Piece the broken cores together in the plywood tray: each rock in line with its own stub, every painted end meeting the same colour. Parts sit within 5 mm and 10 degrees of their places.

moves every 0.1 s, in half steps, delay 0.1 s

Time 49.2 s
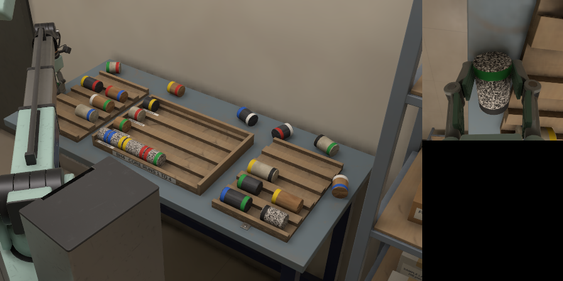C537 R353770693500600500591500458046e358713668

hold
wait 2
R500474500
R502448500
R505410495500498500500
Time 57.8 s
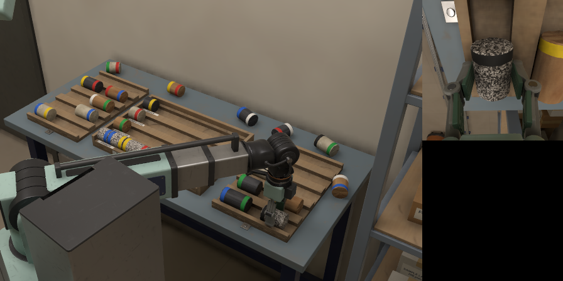C537 R546767520500600500554500584047e522710512

hold
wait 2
R500476500
R498452502
R489420508
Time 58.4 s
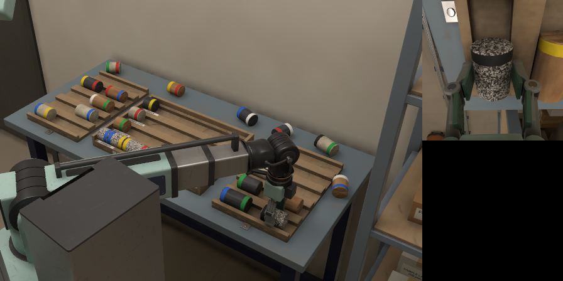C537 R546765520500600500554500584046e522708512

R475402520
R443412542
R415436567
R389466584500502500500
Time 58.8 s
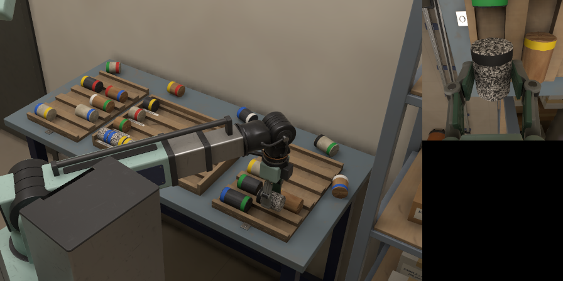C537 R536750527500600500554500584046e515696516

R376484596
R371494599
R369498601
R369500601
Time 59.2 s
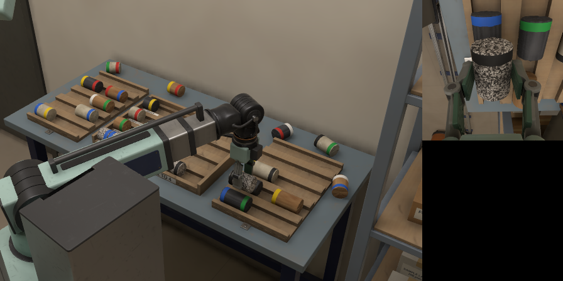C537 R515749543501600499555500583046e496695529

R369504601
R372512597
R382520592502502502500
R403522574
